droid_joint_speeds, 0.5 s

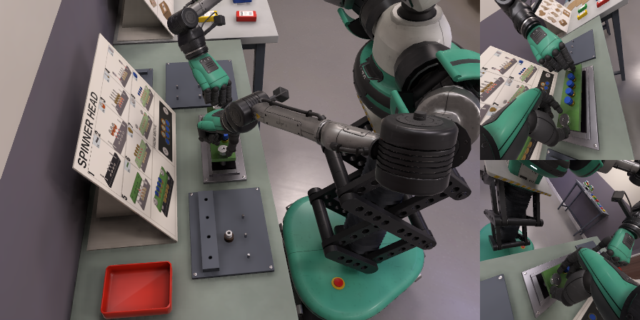R joints 103 37 -98 85 131 -79 -85, 472 -78 82, 1 1 -100, -60 80 0, 16, tips 15 25 125, 15 69 125, 7 43 74, -10 39 65, -21 39 59. L joints 134 47 -132 117 103 -30 2, 472 81 84, 2 1 -100, -54 84 0, 17, tips 15 -25 124, 15 -70 126, 6 -44 73, -10 -41 65, -22 -40 59. Torso joints 222. Base. Camera 522 783 808, -9 -67 -74, -99 11 2

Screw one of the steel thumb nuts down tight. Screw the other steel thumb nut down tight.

[0.02, -0.64, -0.09, -0.53, -0.28, -1.00, -1.65, 0.84, 0.000, 0.000, 0.000, 0.000, 0.000, 0.000, 0.000, 0.000, 0.000, 0.000, 0.002, 0.001, 0.000, 0.000, 0.000, -0.21, -0.11, 0.32, 0.28, -1.34, -0.89, 2.48, 0.83, 0.000, 0.000, 0.000, 0.000, 0.000, 0.000, 0.000, 0.002, 0.000, 0.000, 0.002, 0.003, 0.000, 0.000, 0.000, 0.000, 0.000, 0.000, 0.000]
